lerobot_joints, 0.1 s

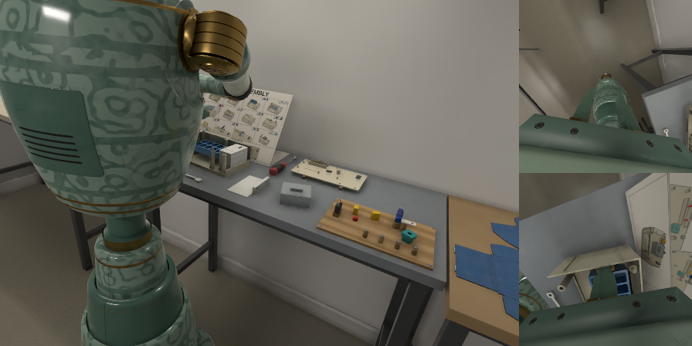R joints 69 -5 -80 54 96 -103 20, 497 39 941, 0 -1 -100, 94 -33 0, 0. L joints 99 98 -113 138 104 -94 108, 253 387 1023, 0 0 -100, 61 -79 0, 38. Torso joints 428. Base. Camera -573 -494 1332, 88 21 -42, 26 -96 7
{"right_j1.pos": 69.3, "right_j2.pos": -4.5, "right_j3.pos": -80.4, "right_j4.pos": 54.5, "right_j5.pos": 95.9, "right_j6.pos": -103.1, "right_j7.pos": 19.7, "right_grip.pos": 0, "left_j1.pos": 98.5, "left_j2.pos": 97.9, "left_j3.pos": -113.2, "left_j4.pos": 138.3, "left_j5.pos": 104.0, "left_j6.pos": -93.8, "left_j7.pos": 107.5, "left_grip.pos": 35, "t1.pos": 427.8, "forward.pos": 0.0, "left.pos": 0.0, "turn_left.pos": 0.0}

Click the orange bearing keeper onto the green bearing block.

{"right_j1.pos": 69.0, "right_j2.pos": -4.4, "right_j3.pos": -80.5, "right_j4.pos": 54.5, "right_j5.pos": 95.7, "right_j6.pos": -102.8, "right_j7.pos": 19.5, "right_grip.pos": 0, "left_j1.pos": 98.6, "left_j2.pos": 97.9, "left_j3.pos": -113.1, "left_j4.pos": 138.3, "left_j5.pos": 104.2, "left_j6.pos": -94.0, "left_j7.pos": 107.5, "left_grip.pos": 35, "t1.pos": 427.5, "forward.pos": 0.0, "left.pos": 0.1, "turn_left.pos": 0.0}
